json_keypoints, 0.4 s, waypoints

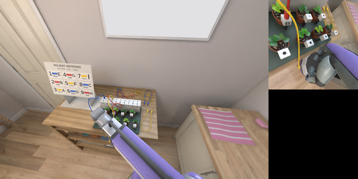R 259 467 984, -32 23 -92, 54 -75 -38, 9, tips 18 28 104, 18 68 105, 7 36 86, -9 31 78, -19 32 70. Base. Head 18 43. Camera 34 199 1686, 70 23 -68, 31 -95 0
{"arm": {"points": [297.0, 439.3, 1093.9, 250.8, 478.2, 989.2, 266.3, 456.5, 978.3], "thumb": [17.8, 28.2, 104.1], "index": [18.2, 67.7, 105.4], "middle": [6.6, 36.3, 86.3], "ring": [-8.8, 31.4, 78.0], "little": [-18.5, 32.3, 70.1]}, "base": [0.0, 0.0, 0.000], "head": [0.320, 0.744]}

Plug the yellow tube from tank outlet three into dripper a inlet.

{"arm": {"points": [182.4, 416.2, 1009.9, 173.6, 449.9, 894.2, 189.2, 426.2, 889.7], "index": [18.2, 67.8, 105.4], "middle": [6.6, 36.3, 86.4], "ring": [-8.8, 31.3, 77.6], "little": [-18.0, 31.9, 70.3]}, "base": [0.2, -0.1, 0.000]}
